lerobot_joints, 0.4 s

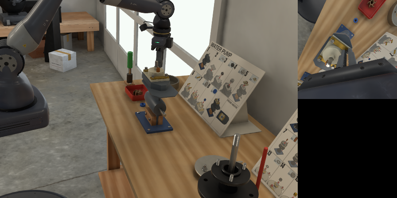R joints 14 46 58 0 77 -148, 602 -135 237, -1 0 -100, 73 69 -1, 9. Torso joints 501. Base. Camera -101 -1210 700, 47 77 -43, 86 -51 4
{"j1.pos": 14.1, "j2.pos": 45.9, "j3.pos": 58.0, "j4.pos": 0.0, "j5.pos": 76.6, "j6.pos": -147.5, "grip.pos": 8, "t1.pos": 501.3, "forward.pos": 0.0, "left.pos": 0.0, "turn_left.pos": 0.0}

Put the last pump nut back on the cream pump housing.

{"j1.pos": 14.1, "j2.pos": 46.2, "j3.pos": 57.7, "j4.pos": -0.1, "j5.pos": 77.0, "j6.pos": -98.6, "grip.pos": 0, "t1.pos": 501.2, "forward.pos": 0.1, "left.pos": -0.2, "turn_left.pos": 0.0}
